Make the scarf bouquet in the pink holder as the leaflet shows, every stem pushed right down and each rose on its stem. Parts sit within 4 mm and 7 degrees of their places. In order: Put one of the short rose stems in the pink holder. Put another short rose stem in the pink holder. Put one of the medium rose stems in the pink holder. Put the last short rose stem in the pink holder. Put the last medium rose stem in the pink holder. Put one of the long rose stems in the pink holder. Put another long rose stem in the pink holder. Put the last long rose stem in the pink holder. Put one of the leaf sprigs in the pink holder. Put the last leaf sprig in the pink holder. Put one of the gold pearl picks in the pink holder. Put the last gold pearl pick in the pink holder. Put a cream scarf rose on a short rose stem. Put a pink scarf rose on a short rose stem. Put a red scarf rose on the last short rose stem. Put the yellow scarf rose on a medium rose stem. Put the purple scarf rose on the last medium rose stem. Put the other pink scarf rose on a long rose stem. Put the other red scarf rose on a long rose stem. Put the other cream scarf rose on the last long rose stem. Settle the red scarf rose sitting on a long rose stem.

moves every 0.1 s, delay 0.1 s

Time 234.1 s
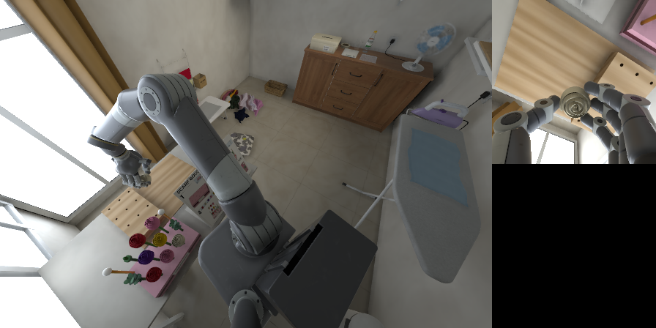C555 R373676348499600500497500400049t500466676i530525677m500538679r470523677e457552334

R508481453499484499500
R507481453499484499500
R507481453499484500500
R508481453499484500500
R508481453500484499500
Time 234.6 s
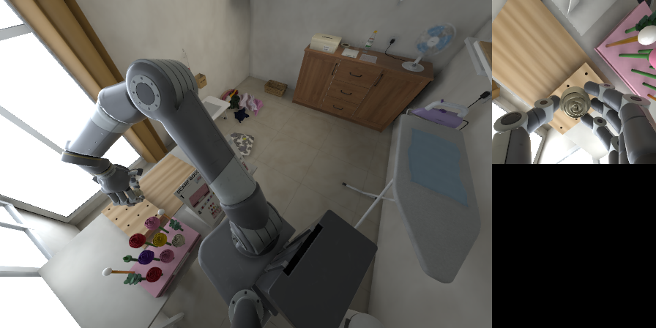C555 R377665322499600499528499404049t500466676i530525677m500538679r470523677e462542324

R508481452500484499500
R508481452499484499500
R508482454499484499500
R508483454499484500500
R508484452499483500500
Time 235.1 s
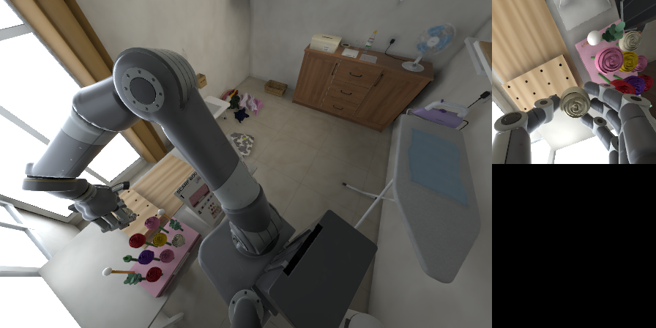C555 R382654295500600499556499417049t500466676i530525677m500538679r470523677e466535314

R508487451500484499500
R508493451500484499500
R508501453499485499500
R506512465499490500500
R503520479499495500500
